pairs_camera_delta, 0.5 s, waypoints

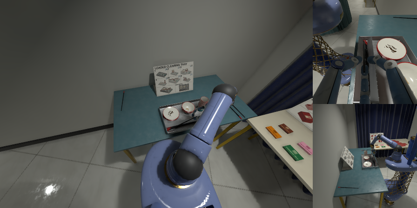R 294 100 799, -84 48 26, 4 -43 90, 15, tips 0 -16 147, 13 8 147, -14 8 146. Base. Camera 1602, 0 -63 -78

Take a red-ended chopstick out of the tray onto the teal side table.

position x=-4 y=+2 z=+2 thumb thumb_x=+0 thumb_y=+1 thumb_z=+0 index index_x=+0 index_y=+0 index_z=+0 middle middle_x=+1 middle_y=+0 middle_z=+0
